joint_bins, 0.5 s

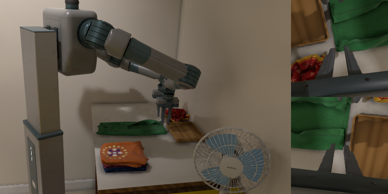R joints 64 34 -98 95 65 -65 6, 575 -157 852, 5 9 -99, 87 -49 0, 25. L joints 60 3 -83 61 63 -78 -61, 642 -42 852, -1 -3 -100, -88 48 0, 27. Torso joints 887. Base. Camera -527 -1308 1539, 60 74 -32, 79 -62 5

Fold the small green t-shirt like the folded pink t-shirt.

119 124 125 122 116 132 132 50 120 128 126 122 123 137 124 54 128 128 128 128
